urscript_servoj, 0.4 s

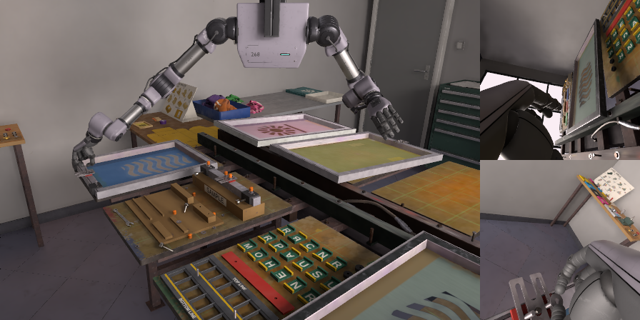R joints -4 48 55 16 -60 93, 266 -780 56, 0 3 -100, -21 -98 -3, 5, tips 15 31 109, 22 57 110, 5 45 64, -12 42 57, -28 39 52. L joints -24 35 132 -11 -51 4, 427 413 282, 42 53 -74, -90 36 -26, 96, tips 15 12 123, 26 -105 124, 5 -106 125, -16 -106 122, -40 -102 103. Torso joints 707. Base. Camera 1685 23 668, -93 -9 -36, -9 100 0
servoj([-0.0631, 0.8402, 0.9545, 0.2757, -1.0500, 1.6209]) # right
rq_move(242) # right
set_thumb([0.015, 0.031, 0.109]) # right
set_index([0.022, 0.057, 0.110]) # right
set_middle([0.005, 0.045, 0.064]) # right
set_ring([-0.012, 0.042, 0.057]) # right
set_little([-0.028, 0.039, 0.052]) # right
servoj([-0.4166, 0.6103, 2.3065, -0.1844, -0.8978, 0.0653]) # left
rq_move(0) # left
set_thumb([0.015, 0.012, 0.123]) # left
set_index([0.026, -0.105, 0.124]) # left
set_middle([0.005, -0.106, 0.125]) # left
set_ring([-0.016, -0.106, 0.122]) # left
set_little([-0.040, -0.102, 0.103]) # left
set_torso([0.707])
set_base([0.000, 0.000, 0.0000])

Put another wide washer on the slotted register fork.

servoj([-0.0388, 0.8220, 0.9153, 0.2560, -1.0290, 1.6101]) # right
rq_move(255) # right
set_thumb([0.016, 0.036, 0.107]) # right
set_index([0.022, 0.053, 0.107]) # right
set_ring([-0.012, 0.042, 0.058]) # right
set_little([-0.027, 0.039, 0.052]) # right
